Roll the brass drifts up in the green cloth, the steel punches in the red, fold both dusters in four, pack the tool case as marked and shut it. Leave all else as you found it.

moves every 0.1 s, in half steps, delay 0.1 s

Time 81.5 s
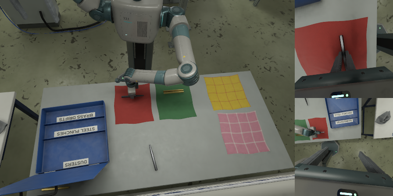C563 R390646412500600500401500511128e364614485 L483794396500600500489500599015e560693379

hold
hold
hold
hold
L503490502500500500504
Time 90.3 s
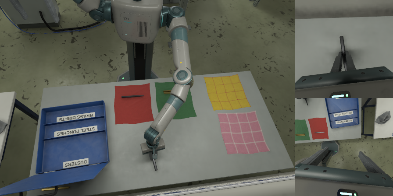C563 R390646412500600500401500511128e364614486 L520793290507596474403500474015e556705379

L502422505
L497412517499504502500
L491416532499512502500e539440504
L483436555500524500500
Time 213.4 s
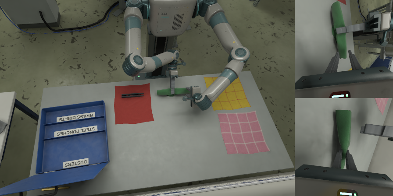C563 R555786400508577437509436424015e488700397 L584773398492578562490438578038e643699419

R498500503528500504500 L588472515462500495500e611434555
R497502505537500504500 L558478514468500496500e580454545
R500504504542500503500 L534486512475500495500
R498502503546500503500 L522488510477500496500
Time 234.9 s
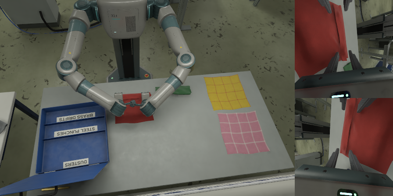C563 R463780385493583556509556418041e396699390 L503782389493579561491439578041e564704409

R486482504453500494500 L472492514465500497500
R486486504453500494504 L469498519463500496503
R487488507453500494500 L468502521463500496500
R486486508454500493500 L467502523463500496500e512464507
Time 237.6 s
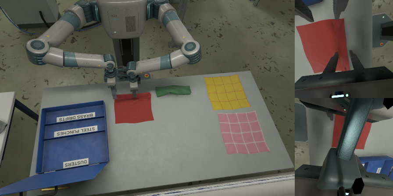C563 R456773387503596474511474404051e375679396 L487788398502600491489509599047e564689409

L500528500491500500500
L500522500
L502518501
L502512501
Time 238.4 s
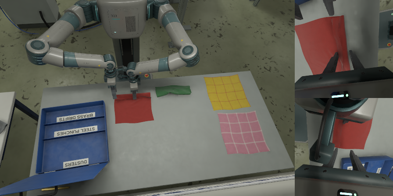C563 R456773387503596474511474404051e375679396 L487794397502599486489514598047e563692409

hold
hold
hold
L499498502500500500494
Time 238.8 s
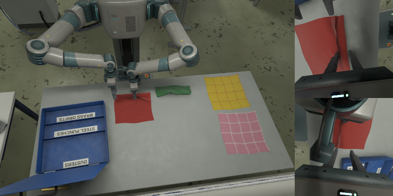C563 R456773387503596474511474404051e375679396 L487794397502599486489514598042e563692409

hold
L499500502500500500495
hold
L501500503498500499490
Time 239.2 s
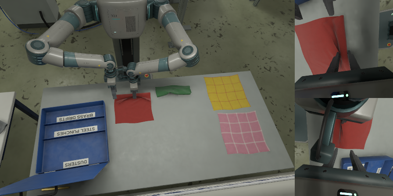C563 R456773387503596474511474404051e375679396 L487794397502599486489514598032e563692409

L501500503500500500490
hold
hold
L501498503500500500500
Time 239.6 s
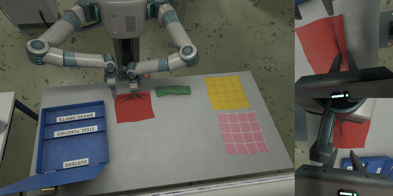C563 R456773387503596474511474404051e375679396 L487794397502599486489514598023e563693409

hold
hold
hold
L499500502503500502493
L499500502508498502490
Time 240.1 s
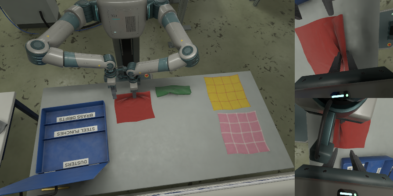C563 R456773387503596474511474404051e375679396 L487794397502599486489514598017e563692409

L501502503512498502491
L501502503512498502492
L500502504511500501492
L501504503509500500500
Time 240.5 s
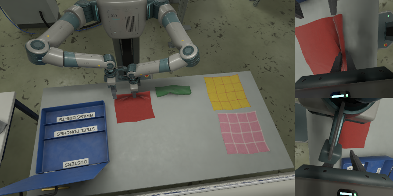C563 R456773387503596474511474404051e375679396 L487794397501600492488508599016e564693409

hold
L500504504504500500500
hold
hold
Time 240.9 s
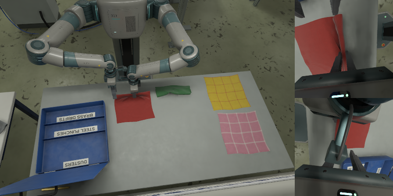C563 R456773387503596474511474404051e375679396 L487794397501600494489506599016e564693409

hold
R501498503498500499500 L500498504504500500500
R501498503496500500500 L500494504509500500500
R501498503494498499500 L500488504515500502500
R503498504491498500500 L502482505521500503500
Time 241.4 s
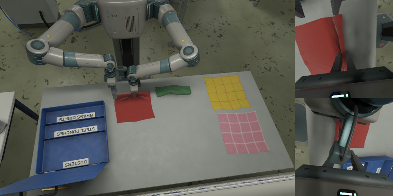C563 R456773387503596473511472405051e375679396 L487794398500600498489502599016e564693409

R506498506491498500500 L502480505529500502500
R508498507491500500503 L500480504535500503500
R509498505489500499500 L499482502538500505500
R508498507489500499500 L499482502540500506500
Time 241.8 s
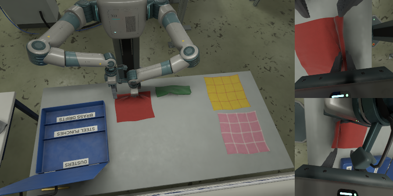C563 R457773387504595468511468406054e376679396 L487791398499599515489485598016e564695409

R510498508489500499500 L499482502540498506500
R510498508489500499500 L500480504540498506500
R510500508491500500500 L500478504542500507500e477532492
R511500509489500499503 L499478502542500507500e473532492
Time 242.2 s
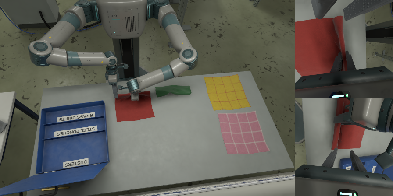C563 R458773388505593463511462408054e378680395 L487789398496593536489464593016e563700409

R519504515485500498500 L499480502542500507500
R529506521479500497500 L498484503540500506500
R542510528471500498500 L500486504538500505500
R552510534465500497500 L500488504538500505500
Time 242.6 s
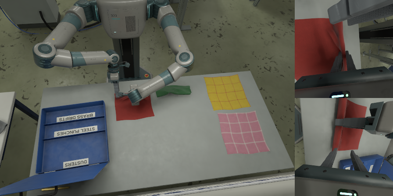C563 R461774390505589454511454412057e385682392 L487787398494583555490445583016e558705407

R559512538463500496500 L500488504538500505500
R561510539462500495503e636550482 L501488503538500505500
R560512540462500495500 L501486503538500505500
R558510539462500495500 L501488503538500505500
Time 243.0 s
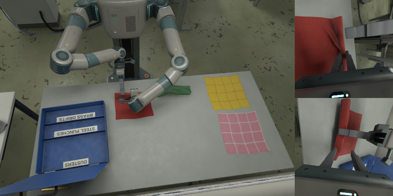C563 R470776395507578438510438422060e405690389 L487786398492570571491429570016e552712406

R550508537468500496500 L499488502534500505500
R541506530475500495500 L499492502526500503500
R526502519 L498492503517500503500
R512500511492500498500
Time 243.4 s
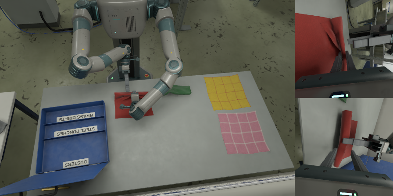C563 R477777400509568427508427432060e422698390 L487785398490558581493419558016e545718406

hold
hold
hold
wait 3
L501498503
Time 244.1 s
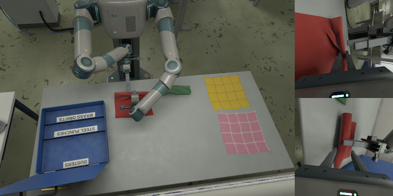C563 R478777400509567426508426433060e424699390 L487785398490557582493418556016e545719406

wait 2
R499512497
R500522491
R501532482499500502500
R503534474
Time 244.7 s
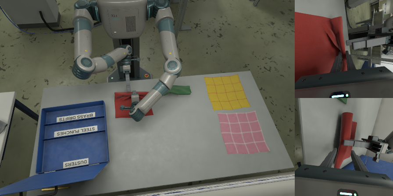C563 R478780399509567426508426433060e423700390 L487785398490557582493418556016e545719406

R503532470
R503528470498498499492
R503522474
R502516480500500500491e486496497
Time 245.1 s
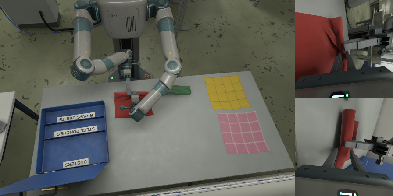C563 R478785394509567426508425434052e421702390 L487785398490557582493418556016e545719406

R502508488500500500500
hold
hold
hold
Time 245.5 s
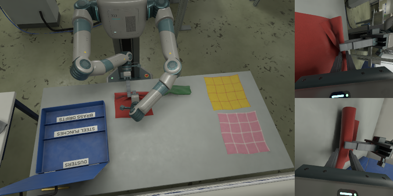C563 R479786392509567426508425434042e421702390 L487785398490557582493418556016e545719406

R499498502500500500490
hold
R500496500
R500496500500500500490
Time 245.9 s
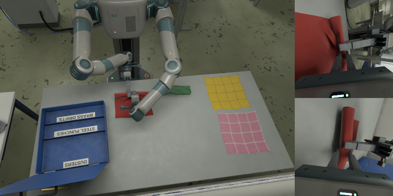C563 R479786392509567426508426434033e421701390 L487785398490557582493418556016e545719406

R500496500500500500490
R500496500500500500490 L500498504
hold
R499496502500500500490
hold
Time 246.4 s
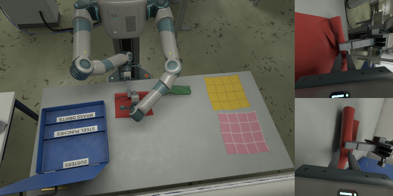C563 R479786392509567426509426434029e421701390 L487784398490556582493417556017e545719406

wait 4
L501496503500500500500
hold
hold
hold
L498500503500500500510
hold
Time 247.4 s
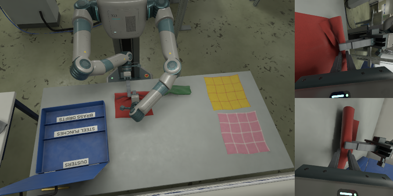C563 R479786392509567426509426434029e421701389 L487784398490556582493417556018e545719406

hold
L501498503
L501498503
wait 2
L499498502498500499495
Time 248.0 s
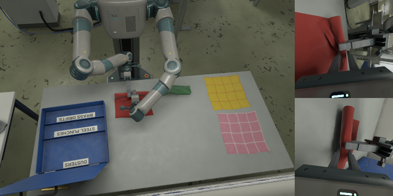C563 R479786392509567426509426434029e420701389 L487784398490556582493417556027e545719406

hold
hold
L500498504500500500504
hold
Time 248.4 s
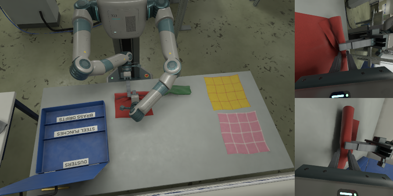C563 R479786392509567426509426434029e420701389 L487784398490556582492417556025e545719406

L500498504500500500504
hold
L501498503500500500504
hold
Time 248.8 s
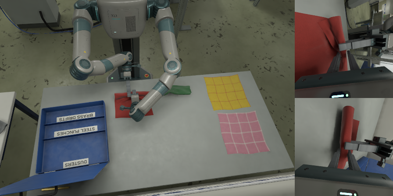C563 R479786392509567426509426434029e420701389 L487784398490556582492417556033e545719406

hold
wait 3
L500492496497500501500
R502496501501500498500 L503486486495502502503
R500494500503500499500 L508474473493502501500
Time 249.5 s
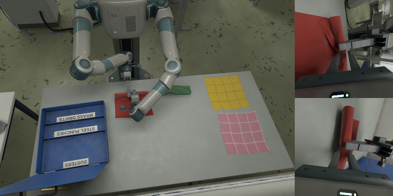C563 R479786392509567426509426433029e420701389 L487784397490557582493418556036e545718406

R500492500505500498500 L513466464491502500500
R500492500507500499500 L524460465482500499500
R499494502512500500500 L539460471476500498504
R501496503515500502500 L557466484465500497500e584434510
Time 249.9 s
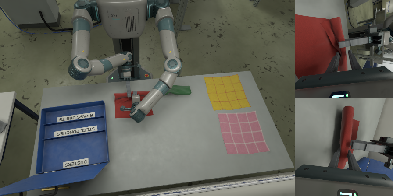C563 R479785392509570429509428431029e418699389 L490779392491563577493422562040e547713405

R500496504518500501500 L570472493459500495503e604424519
R502498505520500502500 L577476502455500495500
R499496506520500502500 L578478507453500494500
R499498506524500502500 L566480509455500495500
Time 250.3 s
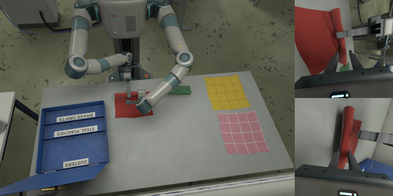C563 R479786392508577436509436424029e414696389 L501775391493579561491438578043e564702409

R499498506529500502500 L551484510456500493503
R499500506535500503500 L531490510459500495500
R498502508541500505500 L517494507461500496500
R498502508544500504500 L509498505463500497500
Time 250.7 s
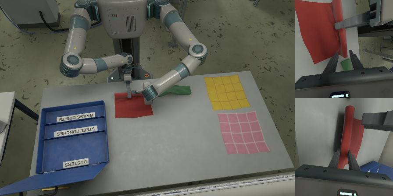C563 R479786393506586450511450414029e408693389 L508774392495591542490458590046e577694415

R498500508546500503500 L505498503463500496503e534468521
R500498509546500503500 L503500504463500496500
R500498509548500504500e469486503 L500498504463500496500
R500498509548500504500 L500498504463500496500
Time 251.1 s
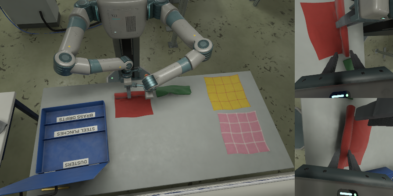C563 R478787394503596473512473405029e401690389 L509774392497597524489476597049e582689418

R501496510548500504500 L499498506463500496500
R501496510546500503500 L499498506463500496500
R500496509545500505500 L499500506463500496503
R500496509545500505500 L498498503463500496500
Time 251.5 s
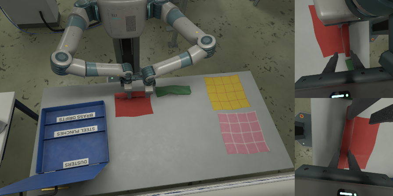C563 R478787395501600498512498401029e398691389 L509774393499600504489496599052e586685421

R500494509547500506500 L497496505463500496500
R500492509547500506500 L495496504463500496500
R499492511548500504500 L495496504463500496500
R499492511548500504500 L495496504463500496500e500494500
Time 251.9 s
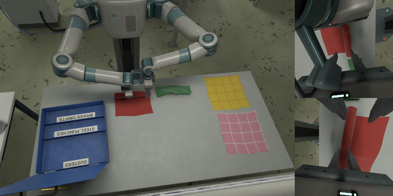C563 R478787396497597523512523403029e399696389 L509774393502599485489515598052e587684422

R499492511548500504500 L495496504463500496503
R498490508547500506500e535546499 L492496507463500496500
R498490508547500506500e541546500 L485498510462500495505
R501490507545500505500e545546502 L468502516459500495500
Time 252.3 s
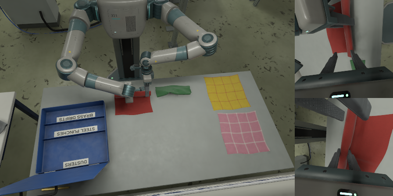C563 R478786397494588546511547412029e403703389 L508774393504594466489534593057e585684421

R500490509544500504500e546552503 L448506524456500496500
R498492508541500505500e551550503 L432510528455500495500
R498494508541500505500e554552505 L421514531455500495500
R497492505541500505500 L418512532453500494500
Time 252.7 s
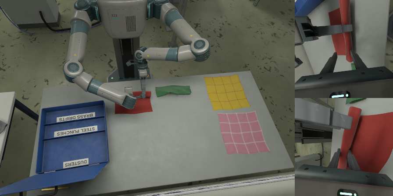C563 R478785398492575565509566425029e410711390 L500775397507584446490555583057e572690412

R499492506539500504500 L418512532455500495503
R499492506533500502500 L429508529460500498500
R499492506526500503500 L443506523469500499500
R500494504518500501500 L465502517479500500500
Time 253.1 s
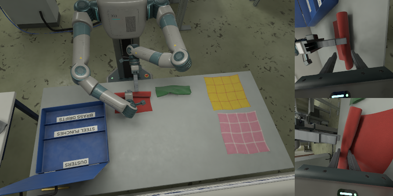C563 R478785398491561578508579439029e416718391 L489777401508570429492572569060e549702405

L482500511489500499500
R501496503
hold
hold
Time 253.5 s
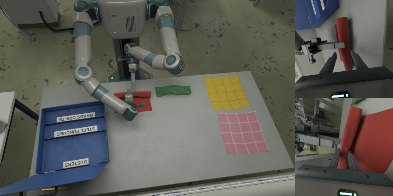C563 R478785398491558581508582443029e418719391 L487777402508566426492575566060e544705404

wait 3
L501508494
L502516485
L503526474501498498500
L503530470e517500503
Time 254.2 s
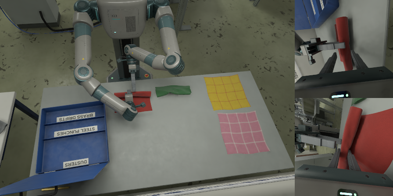C563 R478785398491558581508581443029e418719391 L487779400509566426492575566060e545705404

L504532468
L503528470500500500492
L503522474
L502516480500502500489
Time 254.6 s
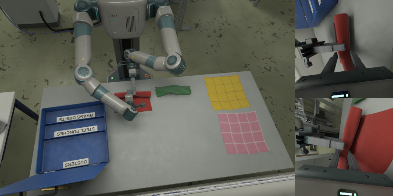C563 R478785398491558581508581443029e418719391 L487784395509567426492574566052e547706405

L502508488
L501502494
L499498497500500500500
hold
